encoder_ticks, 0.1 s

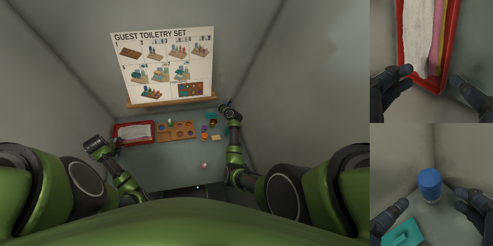R joints 10 8 86 36 -43 78, 683 -324 928, 63 -39 -67, -52 -85 0, 66, tips 0 -42 146, 12 41 147, -12 41 147. L joints 43 -11 117 -2 -108 -35, 381 442 923, 60 9 -80, -79 -12 -60, 53, tips 0 36 146, 12 -34 147, -12 -34 147. Torso joints 722. Base. Head 0 60. Camera 100 0 1711, 50 0 -87, 0 -100 0
2166,2133,3022,2453,1560,2932,66,0,-42,146,12,41,147,-12,41,147,2541,1922,3375,2029,821,1645,53,0,36,146,12,-34,147,-12,-34,147,722,0,0,2048,2049,2733

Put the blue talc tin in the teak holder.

2168,2151,2984,2464,1581,2915,66,0,-42,146,12,41,147,-12,41,147,2542,1922,3375,2029,821,1644,53,0,35,146,12,-34,147,-12,-34,147,722,0,0,2048,2051,2733
